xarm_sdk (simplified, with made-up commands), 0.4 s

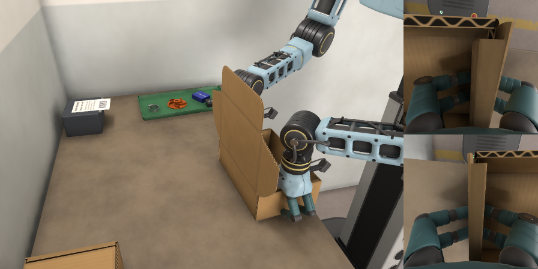R 375 -104 7, -10 -5 -99, -10 99 -4, 7, tips 19 -5 106, 19 18 111, -19 15 106, -19 -6 104. L 357 122 -3, -1 0 -100, -11 99 0, 4, tips 19 15 108, 19 -5 107, -19 -6 108, -19 14 108. Base. Camera 665 579 554, -19 -81 -55, -97 23 -1
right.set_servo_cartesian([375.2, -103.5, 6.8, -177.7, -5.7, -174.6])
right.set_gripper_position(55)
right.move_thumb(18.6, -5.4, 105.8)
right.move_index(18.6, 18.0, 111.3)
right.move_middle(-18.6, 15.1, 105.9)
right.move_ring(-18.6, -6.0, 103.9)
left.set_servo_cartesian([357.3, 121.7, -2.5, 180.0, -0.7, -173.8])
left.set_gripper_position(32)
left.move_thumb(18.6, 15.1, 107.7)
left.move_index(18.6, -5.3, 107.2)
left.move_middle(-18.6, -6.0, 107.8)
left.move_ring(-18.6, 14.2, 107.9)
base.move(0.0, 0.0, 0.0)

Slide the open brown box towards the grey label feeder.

right.set_servo_cartesian([373.3, -100.9, -12.8, -176.9, -6.9, -175.1])
right.set_gripper_position(198)
right.move_thumb(18.6, -21.7, 108.1)
right.move_index(18.6, 20.5, 109.9)
right.move_middle(-18.6, 25.7, 108.9)
right.move_ring(-18.6, -21.6, 108.0)
left.set_servo_cartesian([357.2, 119.7, -2.6, 180.1, -0.8, -173.9])
left.set_gripper_position(0)
left.move_thumb(18.6, 11.5, 105.6)
left.move_index(18.6, 0.6, 102.8)
left.move_middle(-18.6, -0.1, 103.7)
left.move_ring(-18.6, 5.1, 101.1)
base.move(0.0, 0.1, 0.0)
